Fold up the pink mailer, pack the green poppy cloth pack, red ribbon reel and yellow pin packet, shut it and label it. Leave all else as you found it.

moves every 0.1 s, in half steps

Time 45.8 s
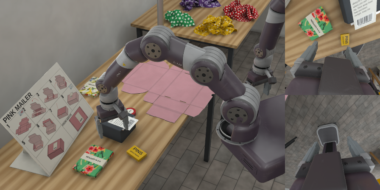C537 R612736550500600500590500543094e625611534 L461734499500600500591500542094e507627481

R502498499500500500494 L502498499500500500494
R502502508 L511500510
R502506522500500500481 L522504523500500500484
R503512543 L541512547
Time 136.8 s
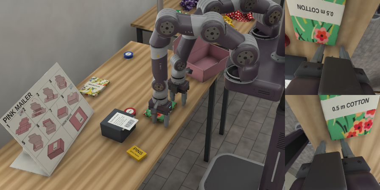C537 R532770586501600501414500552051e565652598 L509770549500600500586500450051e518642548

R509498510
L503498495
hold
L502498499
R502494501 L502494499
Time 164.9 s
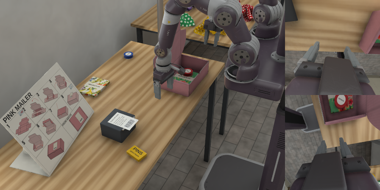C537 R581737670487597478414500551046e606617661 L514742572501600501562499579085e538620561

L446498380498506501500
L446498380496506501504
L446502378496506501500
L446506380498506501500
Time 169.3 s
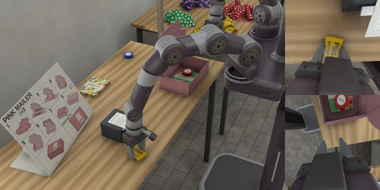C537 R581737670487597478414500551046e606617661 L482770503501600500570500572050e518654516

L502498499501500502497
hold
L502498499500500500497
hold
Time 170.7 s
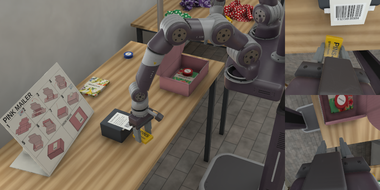C537 R581737670487597478414500551046e606617661 L492753515505600499568497573049e523635524

L581458599500496485500
L583464598500496485500
L583468598498494486500
Re502500499 L584476600496494485500e517468574
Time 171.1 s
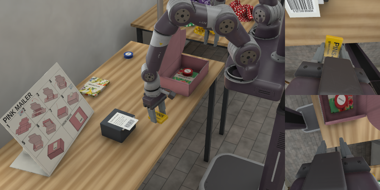C537 R581737670487597478414500551046e606617661 L506746533513599499566492575049e529625538

L584482600492494486500
L582490603491494488500
L577494606492492492500
L568496611491492496500
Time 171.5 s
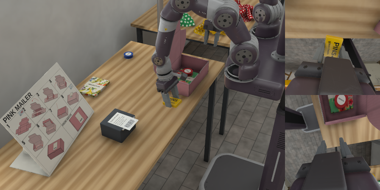C537 R581737670487597478414500551046e606618661 L525743557522597492562493578049e534621556

L555498616492492502500
L542502621496492507500
L531504626499492511500
L522504626501494512500
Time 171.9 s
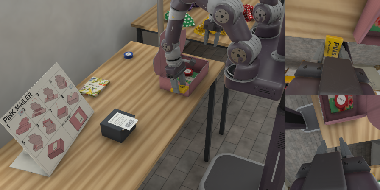C537 R581737670487597478414500551046e607617661 L534743582518598487557500582049e543622575

L517502630506494515500
L515502630510494514500
L514502633512494515500
L514504626514494513500
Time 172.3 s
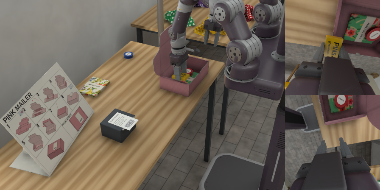C537 R581737671487597478414500551046e607617661 L536744609507599491554503584049e552625589

L512502611515494511500
L509500582513496509500
L507500552508498506500
L504500524
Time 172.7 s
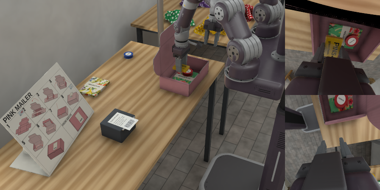C537 R581737671487597478414500551046e607617661 L538745627501600498552501586049e557628596

L500498508504500501500
hold
hold
hold
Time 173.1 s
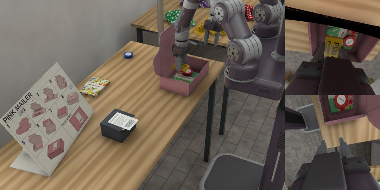C537 R581737671487597478414500551046e607617661 L538745629500600500552500586049e557628596

L501518498
L504538499
L504558499
L502566499
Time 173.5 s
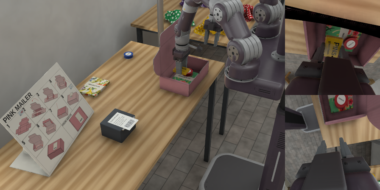C537 R581737671487597478414500551046e607617661 L539752629500600500552500586049e556634599

L501560498
L501546498
L499532498
L501522496
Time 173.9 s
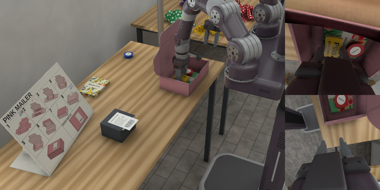C537 R581737671487597478414500551046e607617661 L539763629500600500552500586049e554643602

L501512498
L501508498500500500514
hold
hold
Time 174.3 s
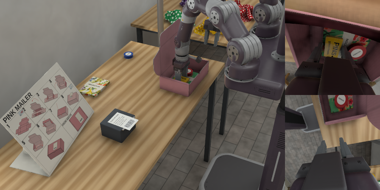C537 R581737671487597478414500551046e607617661 L539765629500600500552500586063e554645603

hold
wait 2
R497500490 L499478498
R496500485498500501500 L499454498
R494502479 L501422498
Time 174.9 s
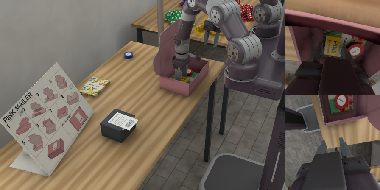C537 R580737669487596477414500551046e606618660 L539761629500600500552500586063e555641601

R493502473497500503500 L500398492501502502497
R491504465495500503500 L487394472506516507500
R488506460495500503497 L474406447511534512500
R483508451495500503500 L464432418510552514500
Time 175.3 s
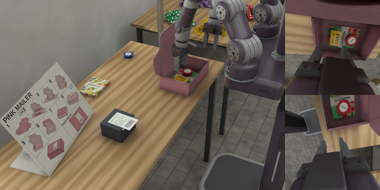C537 R578739663485595474414500551042e604619658 L536741624496600505561499579060e558623591

R480508445493500506500 L459456397505566513494
R482508445493500506500 L455480390496572509500
R482508447493500506500 L450494393487574507496
R483508451493500504500 L430498413487576512500
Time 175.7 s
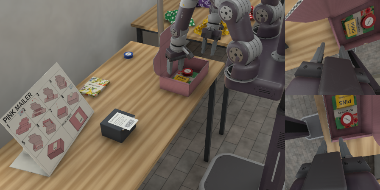C537 R574741651482594470414500551043e602621654 L526735602492599508592504539050e553615576

R485506458495500503500 L412498438493574512497
R490504468495500503500 L417496466500566506500
R494502477 L436496485506556498500
R495502483497500503500 L452496500510550491500
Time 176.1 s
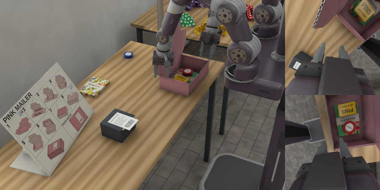C537 R572742645481592467414500551043e601623651 L512734595492599511600508497047e544617569

R498502486 L471494509514546482500
R497500488 L485494514515538478500
R497500488 L495494512512526482500
R499500490499500502500 L498496507506514490500
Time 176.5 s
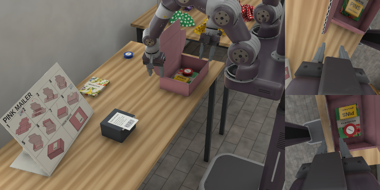C537 R570743642480592466414500551043e600624649 L506733597511597521594497466047e537622566

hold
hold
hold
hold
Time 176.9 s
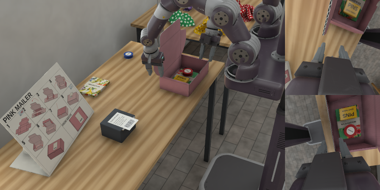C537 R571743641479591465414500551043e600624649 L506733597513597522593496463047e536622566

R499514498 L495500503502502499500
R500530494500500500495 L488500509
R501550496e492550502 L479500516502502499500e493508504
R501564498500500500497e496564501 L474502521502504501500e482516511
